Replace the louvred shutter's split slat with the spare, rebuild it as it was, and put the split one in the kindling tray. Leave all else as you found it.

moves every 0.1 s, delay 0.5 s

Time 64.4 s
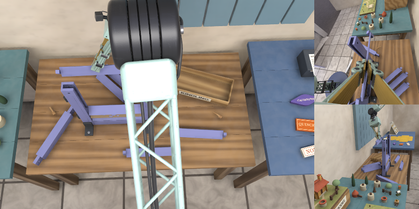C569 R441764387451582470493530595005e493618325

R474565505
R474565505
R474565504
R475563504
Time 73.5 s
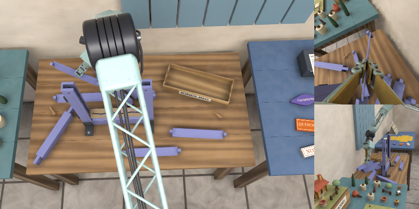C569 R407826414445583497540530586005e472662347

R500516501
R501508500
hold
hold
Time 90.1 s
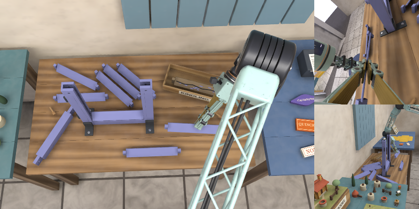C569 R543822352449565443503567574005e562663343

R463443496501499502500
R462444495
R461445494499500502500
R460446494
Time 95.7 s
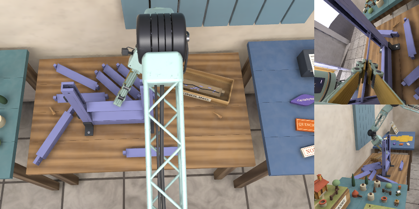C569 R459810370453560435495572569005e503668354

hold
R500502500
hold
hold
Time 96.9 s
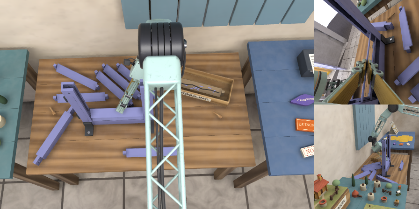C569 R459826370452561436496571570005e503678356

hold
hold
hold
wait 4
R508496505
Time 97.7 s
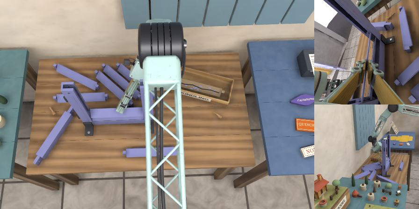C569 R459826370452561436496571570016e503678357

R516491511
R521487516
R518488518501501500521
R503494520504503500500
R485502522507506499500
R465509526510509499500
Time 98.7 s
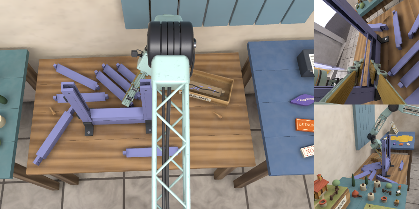C569 R463822381449565443501567575037e508675356

R446514541516515497500
R447513541515515497500
R448513540515515496500
R453512536514513496500
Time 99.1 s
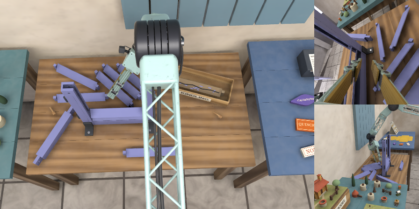C569 R442828396443574464516553583037e498672355

R461509530512511496500
R472506522509509497500
R481504514507507498500
R490502507
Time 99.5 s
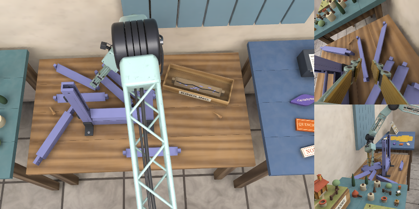C569 R421833412443581487533537587037e484671353

R496501502503502500500
hold
R500499500
hold
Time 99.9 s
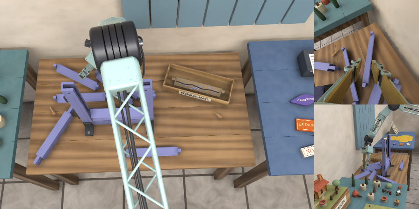C569 R411836420446584499542528586037e474671350

hold
R494507501
R489515502
R485523502
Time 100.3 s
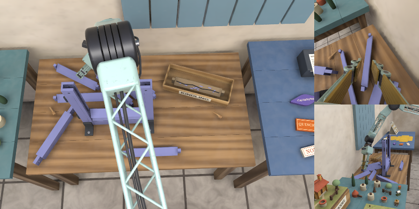C569 R410836420446584502544526586037e473670350

R486525502
R487522501
R490517500
R495508500
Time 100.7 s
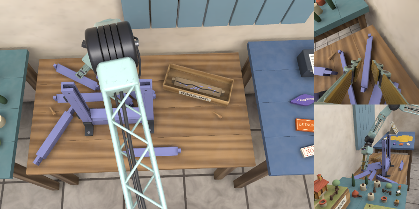C569 R407840421446584502544526586037e471673350

R499503501
hold
R500500500
hold
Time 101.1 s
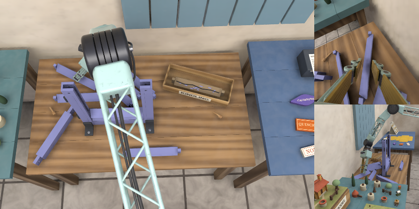C569 R402848421446584502544527586037e467682352

R500500500501500500463
R500500500
hold
hold
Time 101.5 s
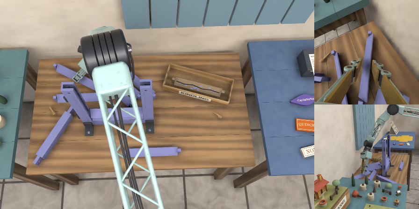C569 R402848421446584502544526586037e467682352

hold
hold
hold
hold
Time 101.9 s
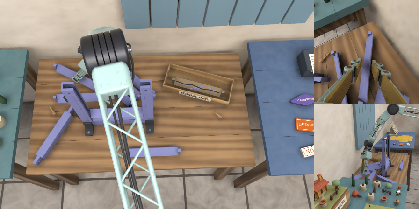C569 R402848421446584503544525586021e467682352

hold
hold
R500490500
R501477499
R505459495499498500500
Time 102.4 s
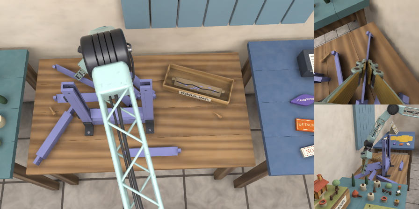C569 R402848421445584503544525586005e467682352

R510450490497495500500
R519445482495492500500
R526444475494489500500
R529444471493487501500
R530443471492487501500
R530443471492487501500
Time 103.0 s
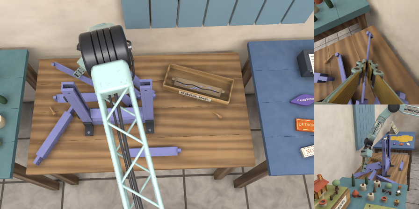C569 R404834419445584502542525587005e469669349

R530443470492486500500
R531443471492486500500
R531442470492486500500
R531443470492486500500
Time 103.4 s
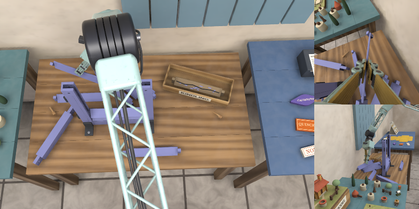C569 R414814410445583492531529590005e478650343

R531444471492487500500
R531444471493490500500
R531444472
R529448474499502501500
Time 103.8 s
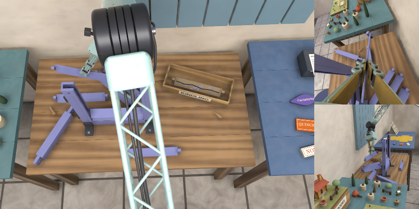C569 R428787397448582476514536592005e486634336

R527454476502508500500
R528457476502507500500
R529457474498498500500
R528465475494490499500
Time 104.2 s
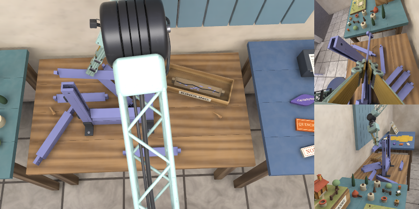C569 R439767386451580466504541591005e494619326

R525480477492486499500
R518496482492487499500
R510510491
R503514497497496500500
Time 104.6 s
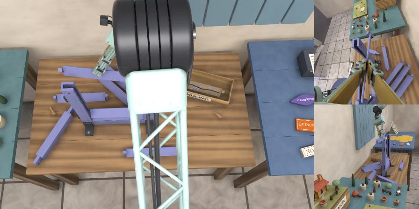C569 R452746375447581473511537592005e503600309

R501510499
hold
hold
hold
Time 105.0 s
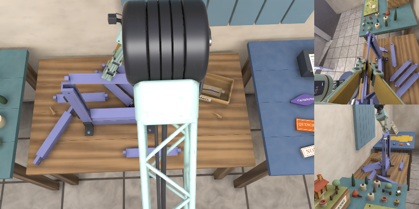C569 R459741368453579461498544590005e504601310

R499503501500500499500
R499505501
R497505501
R497503500
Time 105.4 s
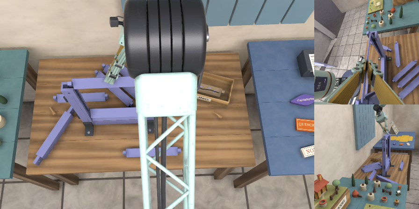C569 R460745367453578458496545589005e504603312

R498504499500500502500
R500505498499500503500
R502505498497501502500
R502504499494501501500
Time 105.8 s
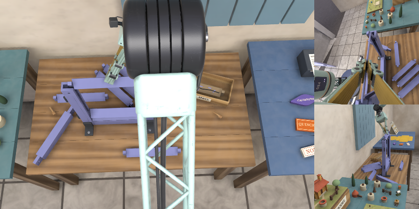C569 R459746368454578458496545589005e503603313

R501506502488500500500
R500510505482500499500
R500515506480500500500
R500516505483500501500
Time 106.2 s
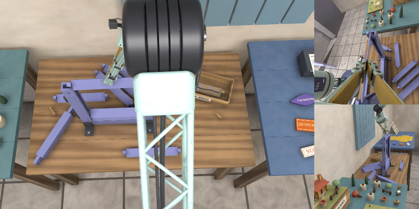C569 R459748367452577457496547588005e504605315

R501511503489500501500
hold
hold
hold
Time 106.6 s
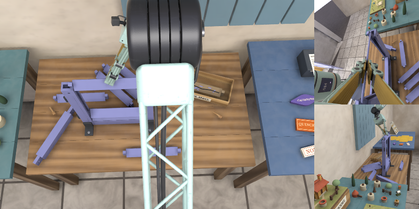C569 R459751369454567443497564577005e503619327

R499510501
R499522500
R500536500
R501544500
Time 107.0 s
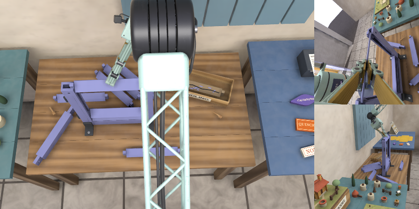C569 R459754370453561436496571571005e504627333

R500549501
R500550501
R500550500
R500549499
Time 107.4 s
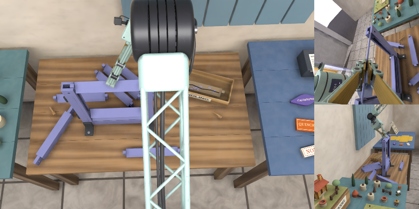C569 R459762370453561436496571570005e503632336

R500549500
R500549500
R500548500
R500546500
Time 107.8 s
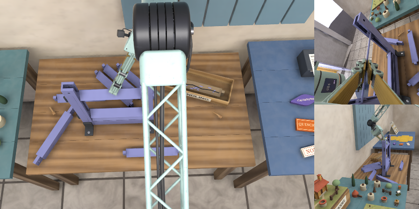C569 R459780370453560435495572569005e503645344

R500537500
R500528500
R500518500
R500512500
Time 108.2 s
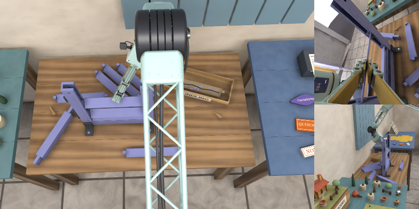C569 R459802370453560435495572570005e503660351

hold
R500501500
hold
hold
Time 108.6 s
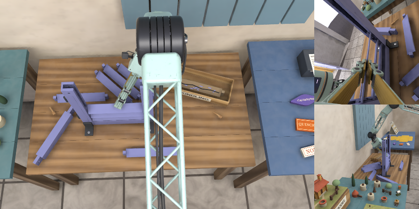C569 R459815370453561436496571570005e502669354

R500501500500500500510
hold
hold
hold
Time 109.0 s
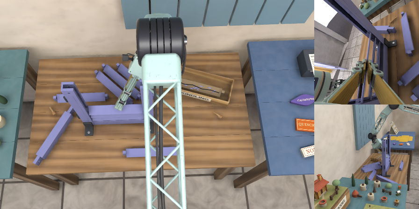C569 R459816370453561436496571571005e502669354

hold
hold
hold
hold
R508495505
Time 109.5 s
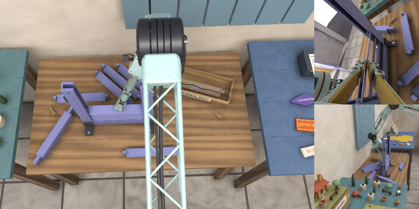C569 R459817370453561436496571571016e502670354

R516489511
R521486517501500500500
R517487518502500500521
R502495518506500500500
R483505519511500500500
R464515521515500500500
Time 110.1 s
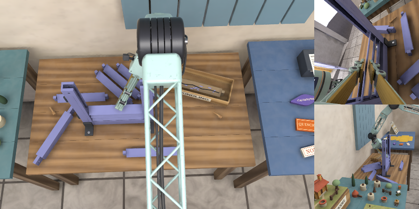C569 R463814373453561437496570571016e504669354

R453520525517500500500
R447524526515500500500
R445528526513501500500
R445531525511501500500
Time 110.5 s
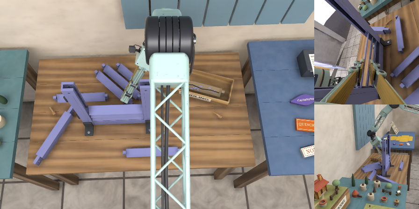C569 R462813381453567443496563578036e506666353

R445531522512501501500
R449528518514502501500
R457522513516502502500
R469514509515502501500
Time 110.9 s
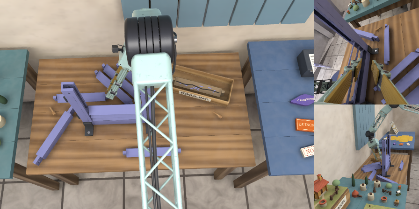C569 R443822390453575454495550587037e492668353

R479509506511502501500
R490505503
hold
R499500500502501500500
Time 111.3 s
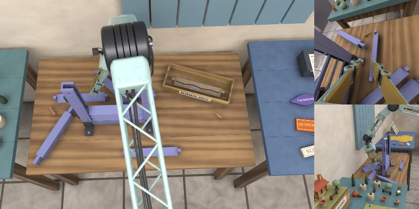C569 R421834397452582468494533594037e478673352

hold
hold
R496508498
R491516496
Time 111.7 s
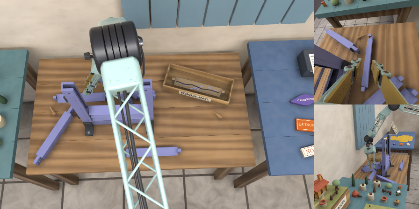C569 R418836399451583474495527596037e475671351

R487524494
R487525494
R489521494
R491516496
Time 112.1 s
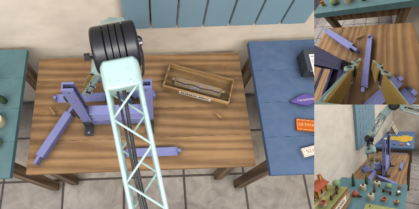C569 R417837398451584475495526596037e474671351

R495509497
hold
hold
hold
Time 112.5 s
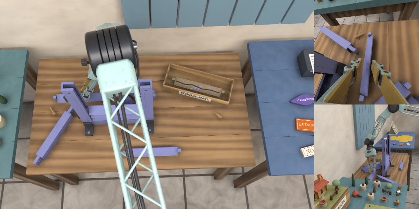C569 R411846396452584475495526596037e470678352

hold
R500500500500500500463
hold
hold
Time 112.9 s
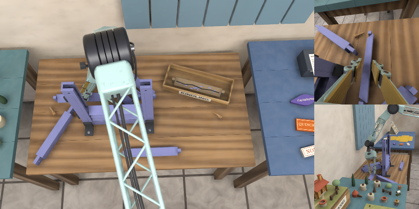C569 R411848395451584475495526596037e469680352

hold
hold
hold
hold
hold
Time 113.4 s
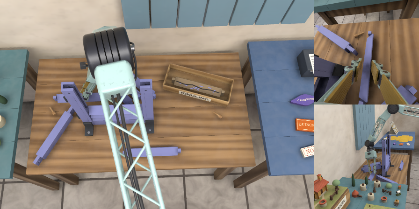C569 R411848395451584475495526596014e469680352

R500491500
R501478500
R504461499
R509450498
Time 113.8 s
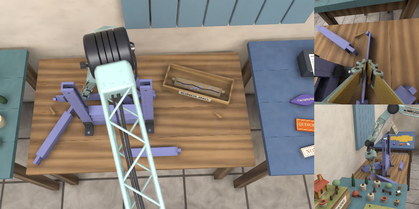C569 R411848395451584475495526596005e469680352

R517443496
R525440494
R529440493
R530439493
R529439494
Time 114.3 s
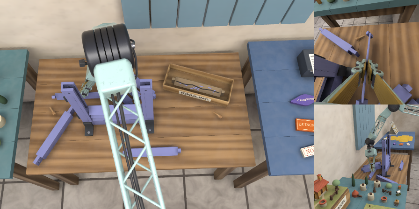C569 R412837395451584477496525597005e471667348

R530440494
R530440493
R530440493
R530439493
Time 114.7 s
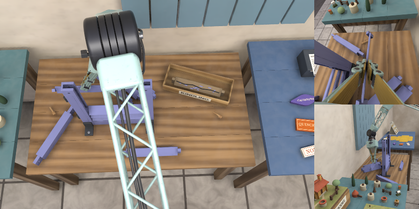C569 R423810392451584478497524597005e480645341

R529440493
R529440491
R529441488497498500500
R528442482496498500500
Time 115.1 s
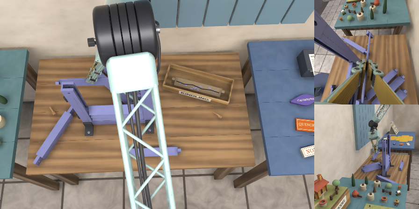C569 R435785390451584478496524597005e489626331

R527444477494499500500
R523452471490499499500
R519463468486499498500
R514483469485498498500
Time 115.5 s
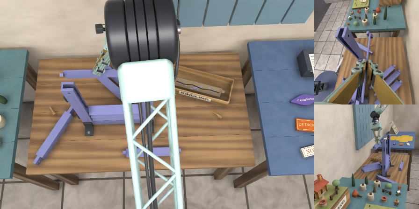C569 R445764387451584477496524597005e497610319

R511499473486498498500
R507511484490499499500
R503515494494499500500
R501511499
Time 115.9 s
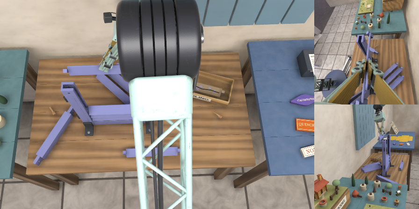C569 R456742377452583472497531595005e503599308

R500505500
hold
hold
R500503500
